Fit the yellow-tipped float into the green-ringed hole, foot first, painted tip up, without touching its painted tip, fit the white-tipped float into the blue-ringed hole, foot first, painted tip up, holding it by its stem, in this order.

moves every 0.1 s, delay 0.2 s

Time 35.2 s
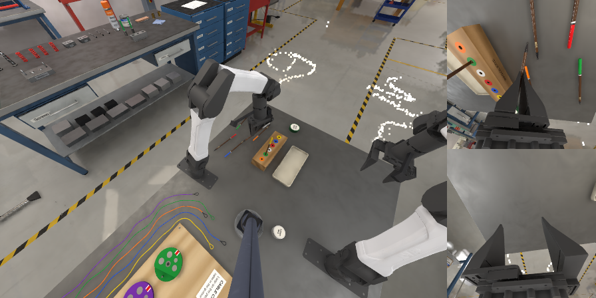C557 R640633306498600497418500557075 L537645364521597486477519596005

L525483494503512482500
L523483494504512482500
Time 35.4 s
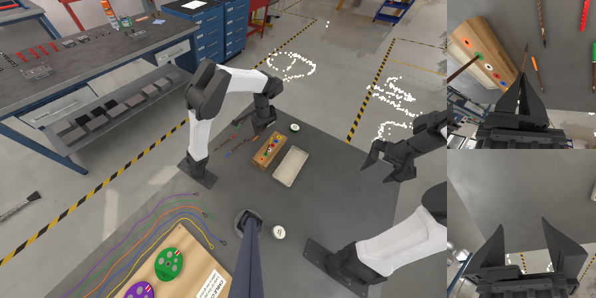C557 R640633306498600497418500557075 L543641362533593485490519598005

L522483494504513483500
L522484494503513483500
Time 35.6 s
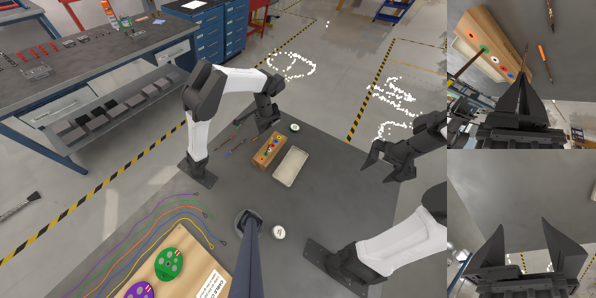C557 R640633306498600497418500557075 L546639362540591485497518598005

L522486494503513483500
L521487494503513482500
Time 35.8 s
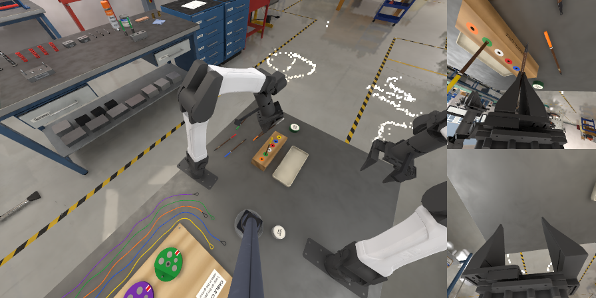C557 R640633306498600497418500557075 L551636361548586483507515599005

L520487494503513482500
L519487495503513482500
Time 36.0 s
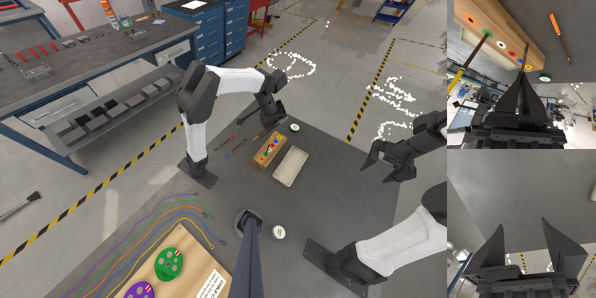C557 R640633306498600497418500557075 L554634360556581481516512598005

L518488494503513482500
L518492494503512483500
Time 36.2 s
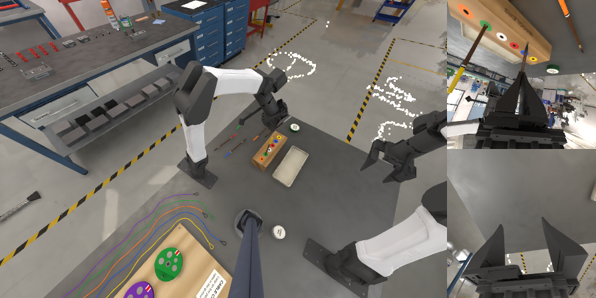C557 R640633306498600497418500557075 L558631359563574478525508596005

L517497494503511485500
L514504496502508489500
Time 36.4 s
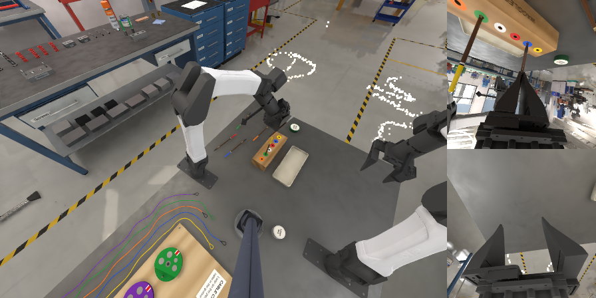C557 R640633306498600497418500557075 L561630358569567474534503594005

L509508498
L505508499
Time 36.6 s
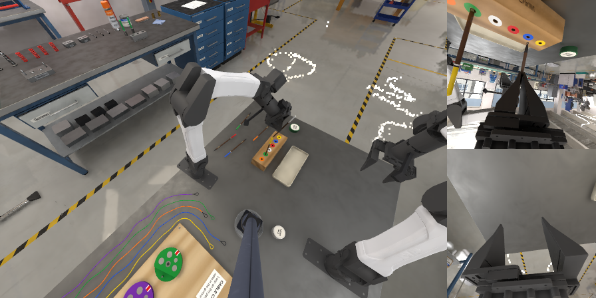C557 R640633306498600497418500557075 L564630357572562470539498592005

L502505499500501499500
L501503498
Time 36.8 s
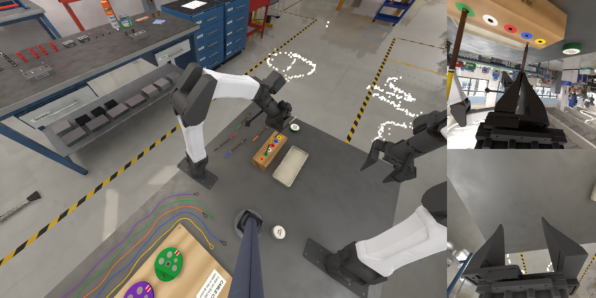C557 R640633306498600497418500557075 L565632357573561470540497592005

hold
hold
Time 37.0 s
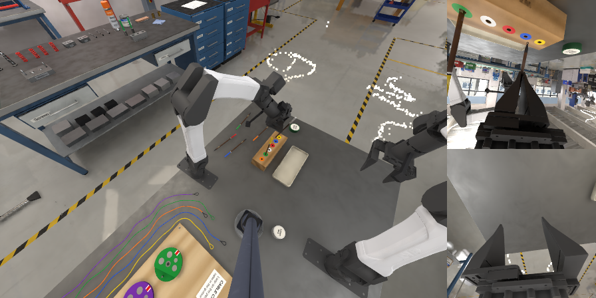C557 R640633306498600497418500557075 L566632357574561470540497592005

hold
L502506497500500500500
L504509494
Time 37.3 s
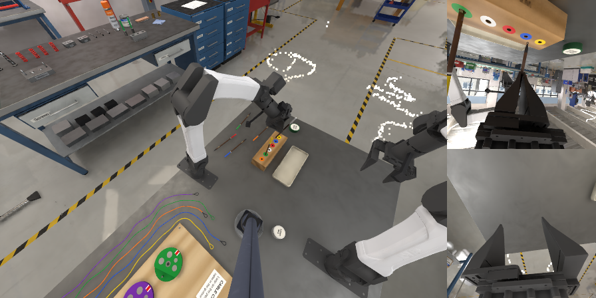C557 R640633306498600497418500557075 L566632357574561470540496592005

L506511494
L506509495
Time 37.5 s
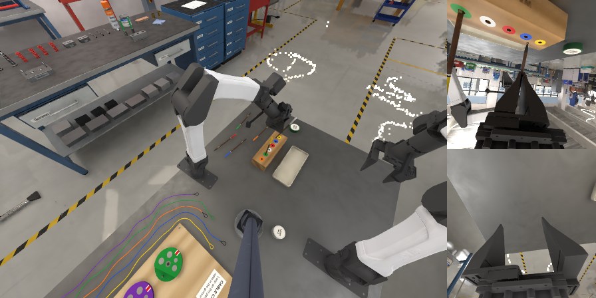C557 R640633306498600497418500557075 L566633356574561470540496592005

L503509498
L500508500499499499500
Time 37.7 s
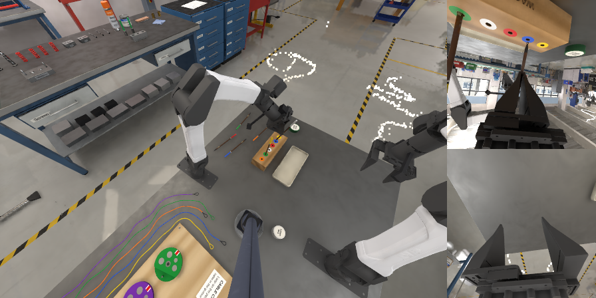C557 R640633306498600497418500557075 L568635355574561470540496592005

L498509501
L498508501499500498500
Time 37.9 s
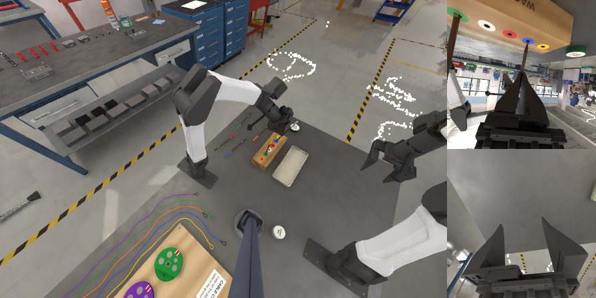C557 R640633306498600497418500557075 L568636356574560471540496592005

hold
hold
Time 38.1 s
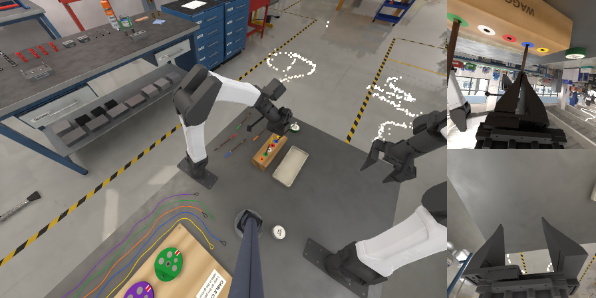C557 R640633306498600497418500557075 L567637356575559471539496592005

L500502499499500500500
hold
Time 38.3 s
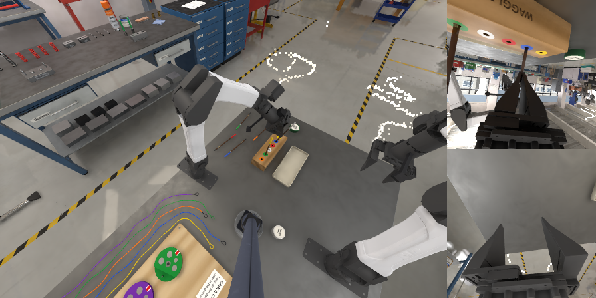C557 R640633306498600497418500557075 L567638356575559471539496592005

hold
L499500501498500495500
L498500502496500491500
L496500502494500487500
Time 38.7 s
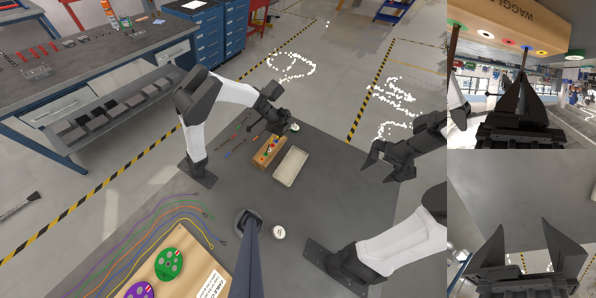C557 R640633306498600497418500557075 L567638356577556470539496592005

L494499501494501486500
L494503501495501488500
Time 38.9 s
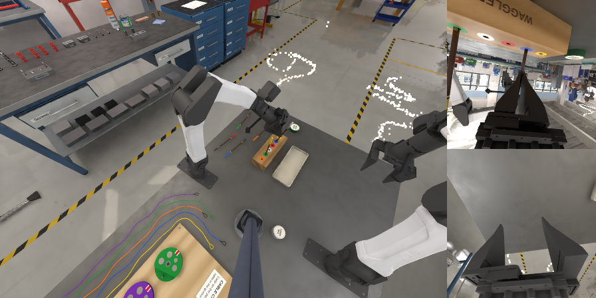C557 R640633306498600497418500557075 L566638357581549468538497592005

L496508501496501492500
L497511500498500495500
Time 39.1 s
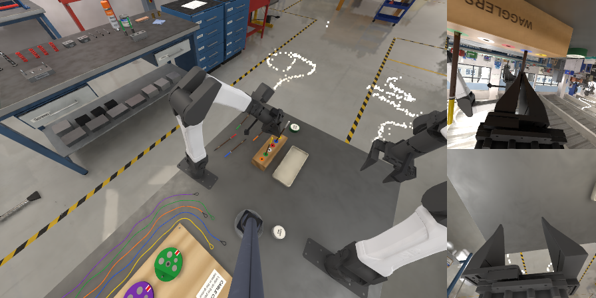C557 R640633306498600497418500557075 L565639357584543466539497592005

L498513499
L498514499
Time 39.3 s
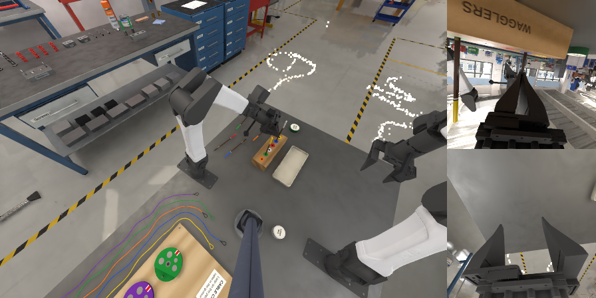C557 R640633306498600497418500557075 L565640357585539466539496592005

L498512499
L498509498
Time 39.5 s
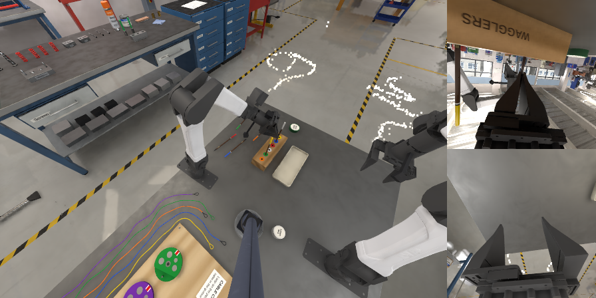C557 R640633306498600497418500557075 L565642357586539466538496592005

hold
L498504499498500501500
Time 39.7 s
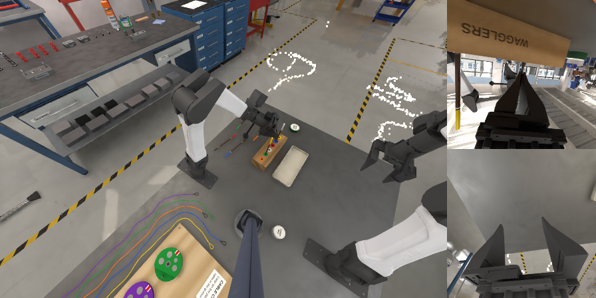C557 R640633306498600497418500557075 L565643357586538466538495592005

hold
hold
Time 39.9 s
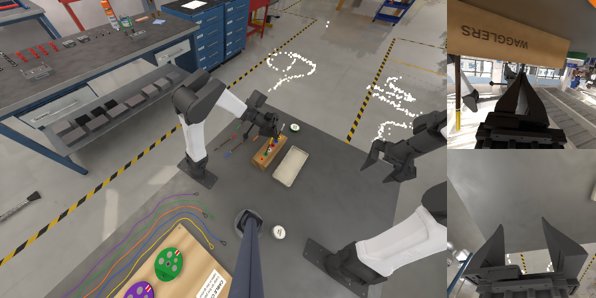C557 R640633306498600497418500557075 L565644357586538466538496592005

L498504498498500501515
hold
hold
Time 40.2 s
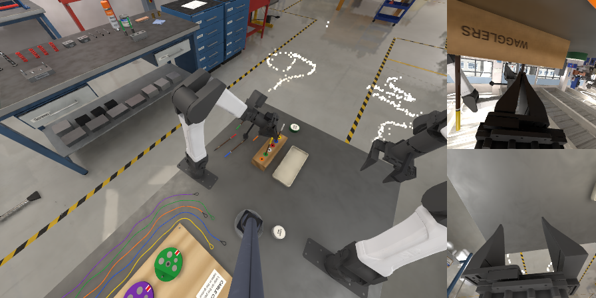C557 R640633306498600497418500557075 L565644357586538466538496592016

hold
L498502500
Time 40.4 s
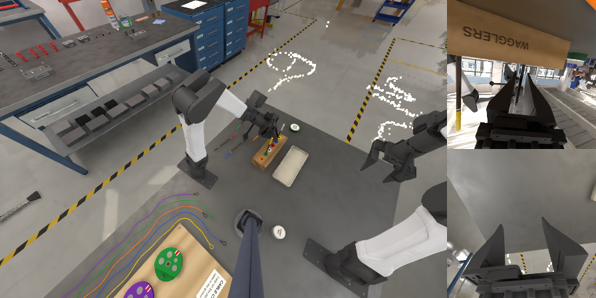C557 R640633306498600497418500557075 L565644357586538466538496592020

L492498503
L486492506499500502500
L482484509501500503500
